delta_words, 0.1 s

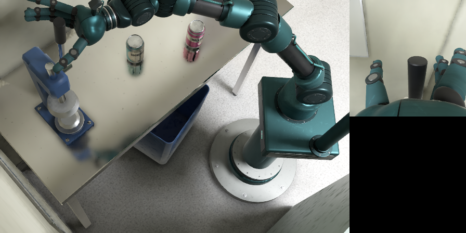R -226 929 559, -84 -13 -53, -51 -18 84, 126, tips 0 -73 146, 35 99 133, 12 73 147, -12 73 147, -35 101 131. Camera 2373, 8 92 38, 100 -8 0

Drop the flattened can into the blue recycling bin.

R right 4 down 1 away 4 close 2t500502499i500504496m500495500r500495500l500502498
